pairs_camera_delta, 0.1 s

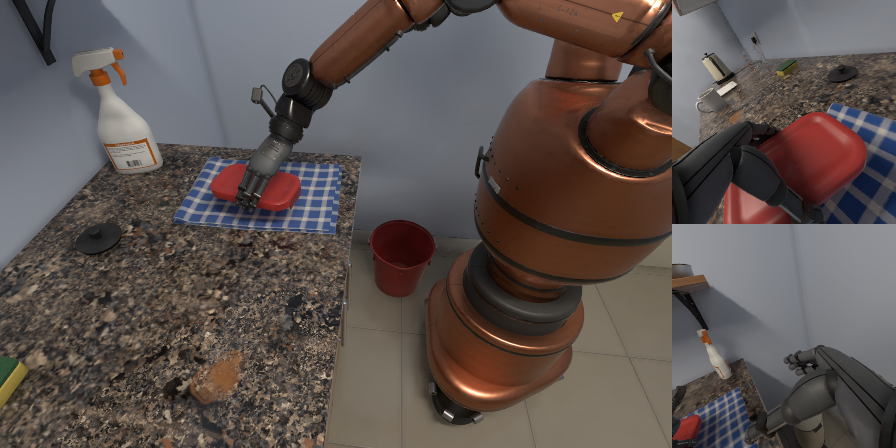R 46 -378 764, -74 67 1, -52 -58 63, 81, tips 13 -10 103, 18 89 104, 3 90 105, -11 90 102. L -160 -75 728, -34 56 76, 34 -68 65, 81, tips 12 15 101, 17 -94 101, 3 -93 103, -10 -94 99. Camera 521, -1 -72 -70

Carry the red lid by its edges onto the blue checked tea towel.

R: position x=+0 y=+0 z=+0 | L: position x=+0 y=-18 z=+40 rotation rx=+0.1 ry=+1.1 rz=+1.1 thumb thumb_x=-1 thumb_y=-4 thumb_z=+1 index index_x=+0 index_y=+6 index_z=+2 middle middle_x=+0 middle_y=+2 middle_z=+0 ring ring_x=+0 ring_y=+2 ring_z=+1
